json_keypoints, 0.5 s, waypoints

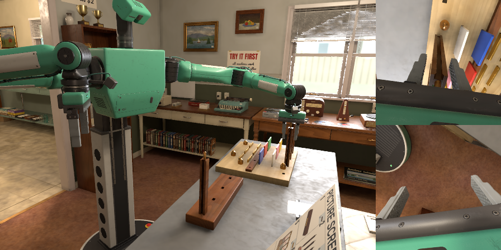R 436 -411 320, 0 0 -100, 82 -58 0, 110. L 666 464 176, 0 0 -100, -96 -27 0, 40. Base. Camera 1106 -704 527, -66 71 -25, 73 68 1
{"right": {"points": [436.5, -410.5, 440.4, 383.4, -373.0, 320.4, 489.5, -448.1, 320.4]}, "left": {"points": [666.2, 464.5, 295.8, 637.2, 455.9, 175.8, 695.3, 472.4, 175.8]}, "base": [0.0, 0.0, 0.000]}

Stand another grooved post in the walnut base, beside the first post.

{"left": {"points": [665.7, 464.8, 294.2, 656.0, 461.7, 174.2, 675.7, 467.3, 174.2]}}
